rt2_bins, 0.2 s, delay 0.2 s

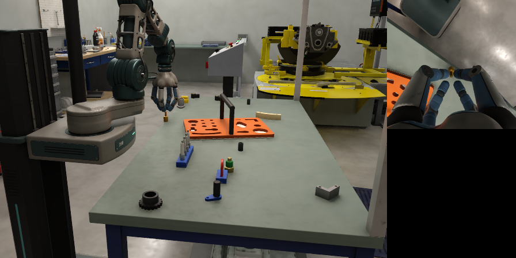R 202 429 66, 0 -1 -100, 10 100 -1, 21, tips 0 -20 157, 20 0 157, 0 20 158, -20 0 158. Base. Camera 613 -1022 436, -18 94 -30, 98 19 0

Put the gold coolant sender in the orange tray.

0 128 128 125 128 128 128 222 128 128 128 128 128 128 128 128 128 128 128 128 128 128 128
